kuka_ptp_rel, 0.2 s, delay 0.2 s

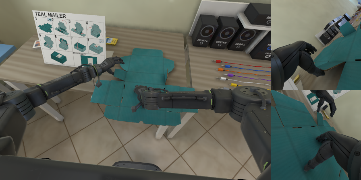R joints 64 25 -102 105 16 -60 74, 474 20 812, 12 0 -99, 88 47 10, 81, tips 12 -14 102, 18 88 105, 3 90 105, -11 90 102, -23 86 87. L joints 49 43 -73 71 2 21 58, 631 151 865, 46 -49 -74, -50 54 -68, 67, tips 9 1 104, 18 -79 106, 4 -78 105, -10 -79 102, -24 -80 90. Torso joints 739. Base. Head 5 55. Camera 124 9 1398, 56 5 -82, 9 -100 0

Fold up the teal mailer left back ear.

R: PTP_REL {A1 0.03, A2 -0.13, A3 0.17, A4 -0.39, A5 0.73, A6 -0.04, A7 -0.21}
R: SET_thumb({thumb_x 0.8, thumb_y 1.0, thumb_z 0.6})
L: PTP_REL {A1 7.47, A2 -3.52, A3 -9.70, A4 0.47, A5 0.71, A6 -5.19, A7 5.31}
L: GRIP(65.5)
L: SET_thumb({thumb_x 1.0, thumb_y -0.5, thumb_z -0.3})
